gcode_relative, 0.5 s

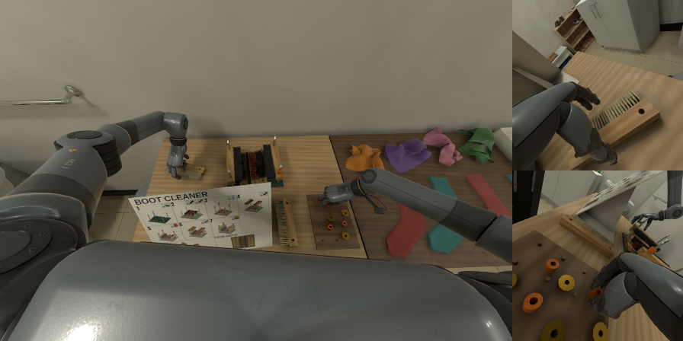R 381 -283 39, 1 0 -100, -1 100 0, 10, tips 16 32 123, 25 59 125, 6 58 124, -13 40 59. L 514 380 48, 10 -2 -99, 97 -21 10, 86, tips 17 5 124, 28 -98 125, 6 -98 125, -13 -40 67. Base. Head 4 60. Camera 117 4 742, 50 3 -87, 7 -100 0

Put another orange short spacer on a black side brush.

T1 G91 G1 X62.0 Y58.3 Z52.3 A1.1 B0.4 C-4.0 S0.0
T1 M100 (thumb) 0.0 -1.1 0.0
T1 M100 (middle) 0.0 1.7 0.3
T1 M100 (ring) 0.0 1.0 -0.3
T2 G91 G1 X0.0 Y0.0 Z0.0 A0.0 B0.0 C0.0 S86.9
